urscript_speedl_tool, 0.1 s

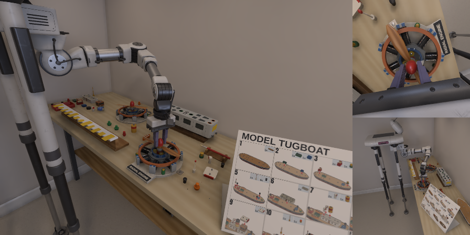R -36 404 622, -1 100 0, -79 -1 -61, 30. Base. Camera 501, 3 41 91, 100 -8 0

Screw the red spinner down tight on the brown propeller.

speedl(in_tool([-0.004, 0.003, 0.000, -0.01, -0.01, 0.06]), a=5)
rq_move(171)
set_base([0.000, 0.000, 0.00])
